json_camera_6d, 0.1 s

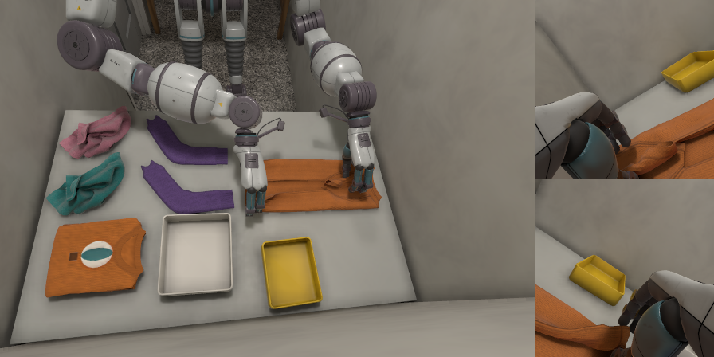R -42 67 828, -10 72 69, 14 70 -70, 34, tips 21 31 153, 30 85 154, 6 85 155. L 258 6 892, -4 71 70, -26 -69 68, 38, tips 21 -29 154, 30 -87 155, 6 -87 154. Base. Camera 822, 13 -41 -90
{"right": {"position": [-0.042, 0.067, 0.828], "rotation": [0.986, -0.022, 0.167, 0.135, 0.698, -0.703], "gripper": 0.034, "thumb": [0.021, 0.031, 0.153], "index": [0.030, 0.085, 0.154], "middle": [0.006, 0.085, 0.155]}, "left": {"position": [0.258, 0.006, 0.892], "rotation": [-0.964, 0.162, -0.211, -0.264, -0.685, 0.679], "gripper": 0.038, "thumb": [0.021, -0.029, 0.154], "index": [0.030, -0.087, 0.155], "middle": [0.006, -0.087, 0.154]}, "base": [0.000, 0.000, 0.000]}

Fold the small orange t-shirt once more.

{"right": {"position": [-0.042, 0.067, 0.827], "rotation": [0.986, -0.023, 0.166, 0.134, 0.710, -0.691], "gripper": 0.034, "thumb": [0.021, 0.031, 0.153], "index": [0.030, 0.085, 0.154], "middle": [0.006, 0.085, 0.155]}, "left": {"position": [0.259, 0.006, 0.890], "rotation": [-0.965, 0.159, -0.206, -0.258, -0.697, 0.669], "gripper": 0.038, "thumb": [0.021, -0.028, 0.153], "index": [0.030, -0.087, 0.154], "middle": [0.006, -0.088, 0.154]}, "base": [0.000, 0.000, 0.000]}
